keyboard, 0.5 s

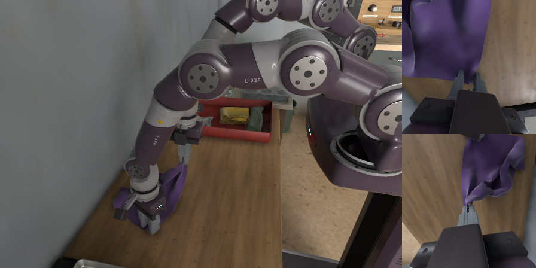R -58 522 667, -5 100 -1, -97 -5 25, 3. L -149 626 510, -3 100 2, 76 4 -64, 26. Base. Camera 1419, -1 55 84, 100 2 0

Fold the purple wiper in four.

R> x2 L> a4 f1 w3 x7
